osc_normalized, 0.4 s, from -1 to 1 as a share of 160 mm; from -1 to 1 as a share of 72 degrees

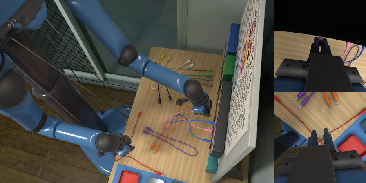R 320 -167 96, 18 23 -95, 78 -63 0, 20. L 633 76 101, 34 0 -94, 0 -100 0, 11. Base. Camera 599 -380 1156, -27 41 -87, 95 28 -16

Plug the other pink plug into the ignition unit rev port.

[0.000, 0.000, 0.000, 0.000, 0.000, 0.000, 0.58, 0.061, -0.001, 0.005, 0.000, 0.000, 0.000, 0.99, -0.002, 0.000, 0.000]
